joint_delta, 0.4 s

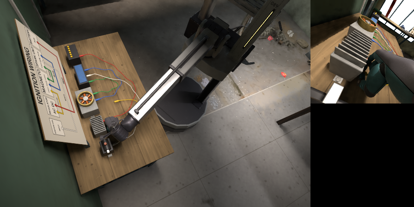R joints -1 79 308 -35 -90 125, 809 -119 851, 16 -5 -99, -46 -89 -3, 0, tips 17 38 104, 19 57 103, 7 32 70, -8 29 64, -17 31 56. Torso joints 695. Base. Camera 977 204 2019, -38 -18 -91, -66 74 14

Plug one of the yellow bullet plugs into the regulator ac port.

R499499490494519476500t504518485i503486490m500500501r500500500l500500500 B500500500
